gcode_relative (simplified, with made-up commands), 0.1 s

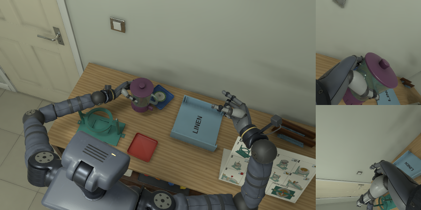R 438 -308 667, 29 96 3, 88 -25 -39, 72, tips 15 -12 123, 15 105 124, 6 44 75, -10 40 66, -22 39 60. L 637 57 235, 15 -94 -30, -99 -15 -1, 96, tips 14 9 123, 21 -111 121, 3 -110 123, -13 -107 122, -28 -104 103. Base. Camera -96 -194 1399, 51 9 -85, 31 -95 8

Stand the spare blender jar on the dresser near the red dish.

T1 G91 G1 X0.0 Y0.0 Z0.0 A0.0 B0.0 C0.0 S71.8
T2 G91 G1 X-15.3 Y-16.6 Z3.5 A0.0 B0.2 C-0.4 S89.8
